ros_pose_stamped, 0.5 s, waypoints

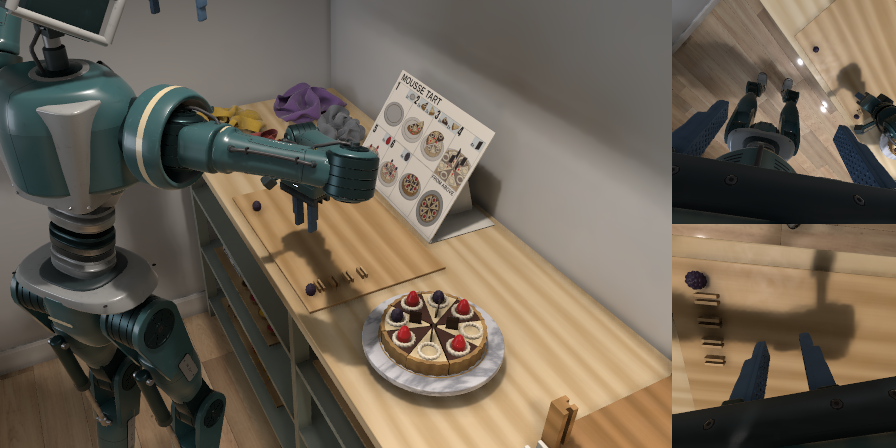R 299 -336 105, -1 -1 -100, 34 94 -1, 32. L 352 -18 520, 0 0 -100, 0 -100 0, 110. Base. Camera -751 -914 928, 74 36 -57, 43 -90 0
right_pose: {position: {x: 0.2990, y: -0.3360, z: 0.1053}, orientation: {x: -0.174, y: -0.985, z: 0.006, w: 0.005}}
right_gripper: {position: 0.0323}
left_pose: {position: {x: 0.3517, y: -0.0183, z: 0.5198}, orientation: {x: -1.000, y: 0.000, z: 0.000, w: 0.000}}
left_gripper: {position: 0.1100}
base: {forward: 0.0000, left: 0.0000, turn_left: 0.000}

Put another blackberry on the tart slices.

right_pose: {position: {x: 0.3086, y: -0.2931, z: 0.0718}, orientation: {x: -0.245, y: -0.969, z: 0.005, w: 0.003}}
